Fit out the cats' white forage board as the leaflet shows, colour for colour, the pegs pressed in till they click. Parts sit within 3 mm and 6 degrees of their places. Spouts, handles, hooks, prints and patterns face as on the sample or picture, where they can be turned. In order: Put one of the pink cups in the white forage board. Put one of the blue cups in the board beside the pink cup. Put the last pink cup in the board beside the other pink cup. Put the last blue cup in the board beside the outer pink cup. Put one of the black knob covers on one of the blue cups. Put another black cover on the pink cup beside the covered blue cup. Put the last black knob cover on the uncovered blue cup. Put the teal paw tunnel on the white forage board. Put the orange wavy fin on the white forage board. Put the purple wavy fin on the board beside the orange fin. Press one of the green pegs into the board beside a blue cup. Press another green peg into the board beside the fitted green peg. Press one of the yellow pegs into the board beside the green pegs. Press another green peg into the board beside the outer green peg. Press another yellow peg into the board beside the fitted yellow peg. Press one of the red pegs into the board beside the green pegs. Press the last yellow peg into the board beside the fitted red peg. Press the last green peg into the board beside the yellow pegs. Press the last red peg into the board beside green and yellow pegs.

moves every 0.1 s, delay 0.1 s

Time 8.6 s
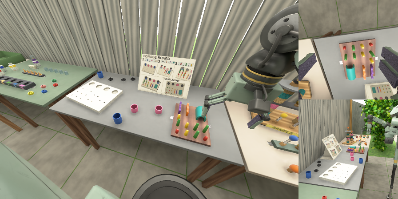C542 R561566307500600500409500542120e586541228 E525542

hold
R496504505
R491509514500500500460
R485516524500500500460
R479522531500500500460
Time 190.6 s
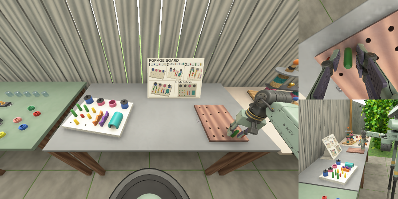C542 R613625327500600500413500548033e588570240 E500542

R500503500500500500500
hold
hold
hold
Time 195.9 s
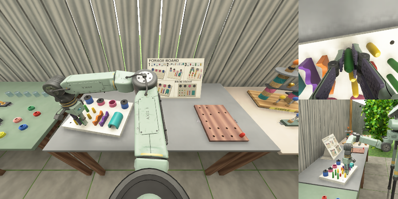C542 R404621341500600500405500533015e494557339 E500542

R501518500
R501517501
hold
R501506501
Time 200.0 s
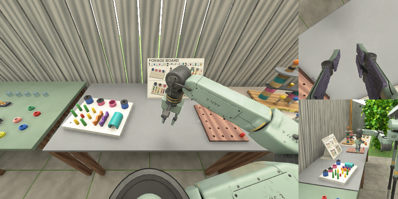C542 R526606333499600500413499550033e586559266 E500542

R554503497500503500500
R555504497500503499500e502507470
R554504496500502499500e498493471
R555503496500502499500e497491475
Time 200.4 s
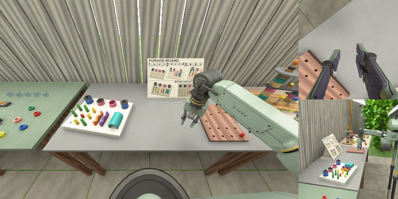C542 R550608332499600500416499554033e588562251 E500542

R555502496500502499500e498499481
R555503497500503499500
R555504497500503499500
R556504496500503499500
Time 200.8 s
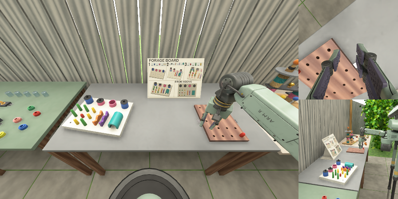C542 R575609330499600500417500556033e587560241 E500542

R554503497500502499500
R556503497500502499500
R555504497500502499500
R553505497500503499500
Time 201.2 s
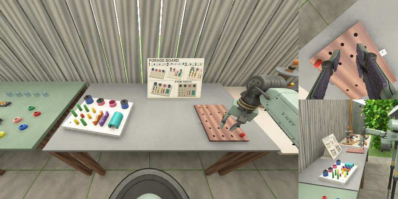C542 R599610328499600500420500559033e588563240 E500542

R551507497
R542511498500502499500
R529515500
R516513501501501499500
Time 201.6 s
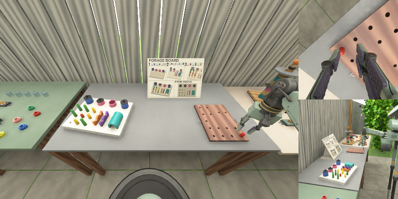C542 R621613327499600499422500562033e588565244 E500542

R505507501
R500501501
hold
hold
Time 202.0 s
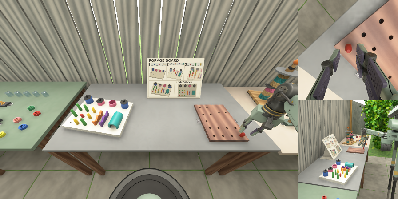C542 R626617327500600500422500563033e589567245 E500542

hold
R500512500
R500523500
R500523500
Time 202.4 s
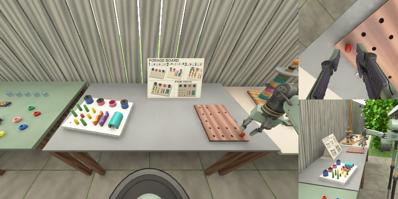C542 R626619327500600500422500563033e589568245 E500542

R500516500500500500467
R499508500
R499504500
R500501500
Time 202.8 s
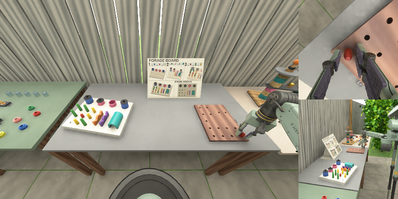C542 R625626327500600500422500563027e589571244 E500542

hold
hold
hold
hold
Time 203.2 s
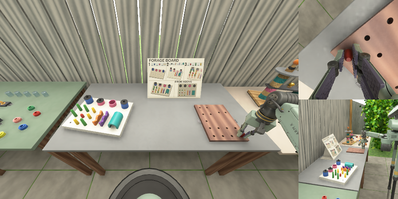C542 R625626327500600500422500563016e589572244 E500542

R500486500
R497473500
R483469502
R467473503
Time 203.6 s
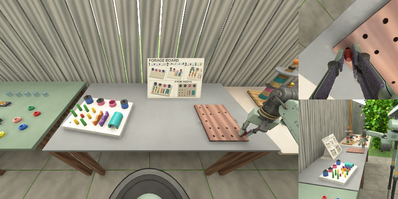C542 R625621327500600501422500563015e589569244 E500542

R454480504
R448489504
R445494504
R445495505
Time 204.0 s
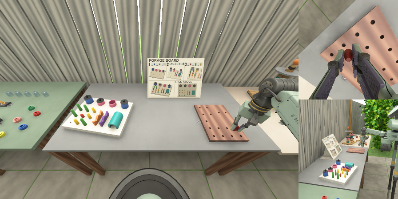C542 R607612328501600501422500563015e588564241 E500542

R445495505
R446495505
R444495505
R446496504
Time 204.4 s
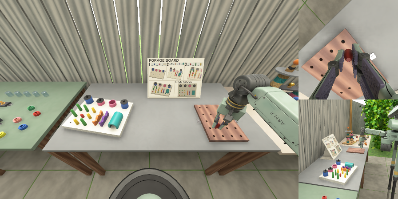C542 R582609330501600501422500563015e587561241 E500542

R445495505
R445495505
R444495505
R445495505
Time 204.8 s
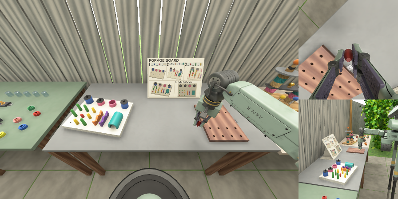C542 R559607332501600500422500563015e587558247 E500542

R446495505
R445496505
R445496505
R445495505
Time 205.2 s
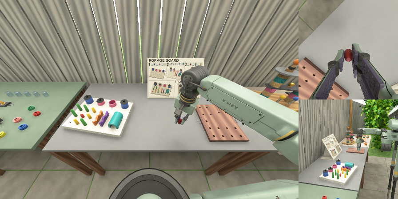C542 R534605333501600500422500563015e585552259 E500542

R446495505e486482540
R445495505e483484542
R445495505500500501500e483499549
R446495505e480502550
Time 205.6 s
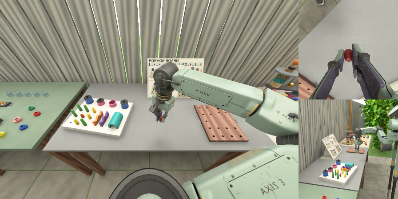C542 R510603335501600500422501563015e579545278 E500542

R446495505e474495548
R446495505e471501550
R446495505e468503548
R446496505e463497543
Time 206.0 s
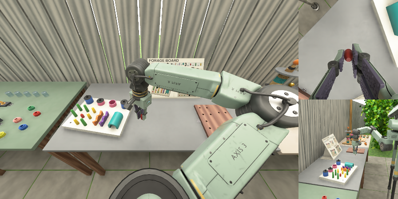C542 R486601337501600500422501563015e568545300 E500542

R445495504e459504544
R446495504e457505540
R445495505
R446495505
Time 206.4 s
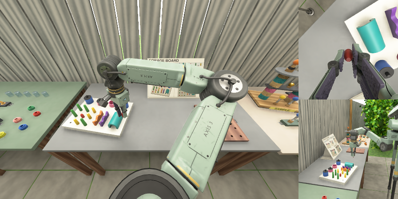C542 R462599338500600500422501563015e549546319 E500542

R445495505
R446495505e451507525
R446495505e449511523
R446496505e447504516
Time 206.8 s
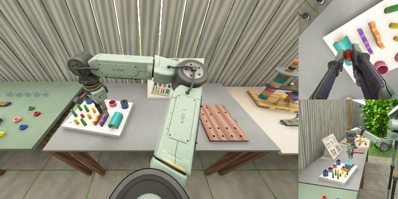C542 R438597340500600500422501563015e527544330 E500542

R446495505
R446494505
R446495505
R446496505
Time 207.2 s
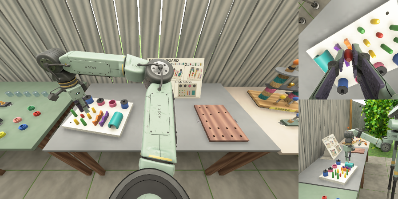C542 R414594342501600499422501563015e503545335 E500542

R447498505
R447502506
R454516506
R462531505
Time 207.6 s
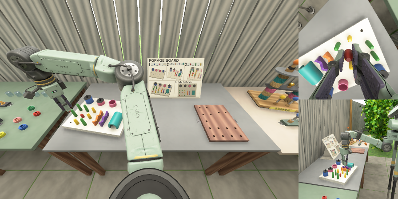C542 R390594343501600499422501563015e478546333 E500542

R477543504
R490547503
R499540502
R501530501
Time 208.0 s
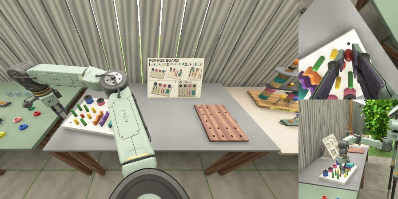C542 R378610344501600500422500563015e468555333 E500542

R501515501
R500505500
hold
hold
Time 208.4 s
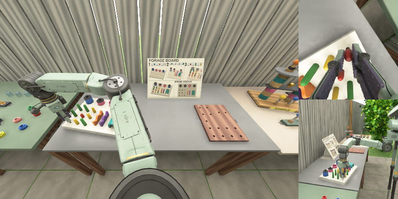C542 R378619344500600500422500563015e468559334 E500542

R501500499
R501500497
R500502498
R500505499
R500509500
